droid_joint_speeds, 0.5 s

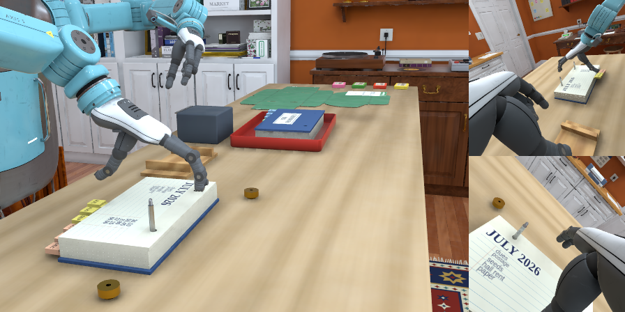R joints 112 42 -113 119 51 -67 89, 523 -154 63, 0 1 -100, 100 0 0, 96, tips 15 -37 106, 21 130 107, 5 131 108. L joints 116 79 -104 122 125 -42 -5, 421 197 174, -18 -47 -86, -75 64 -19, 42, tips 15 -8 124, 15 -86 125, 6 -44 74. Torso joints 252. Base. Camera 857 -793 309, -29 92 -27, 96 29 -2

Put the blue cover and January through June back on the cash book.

[0.25, 0.04, 0.16, 0.00, 0.37, -0.12, -0.20, 0.00, 0.000, 0.000, 0.000, 0.000, 0.000, 0.000, 0.000, 0.000, 0.000, -0.01, 0.00, 0.00, 0.00, 0.00, 0.00, 0.00, 0.57, 0.000, 0.000, 0.000, 0.000, 0.000, 0.000, 0.000, 0.000, 0.000, 0.002, 0.000, 0.000, 0.000]
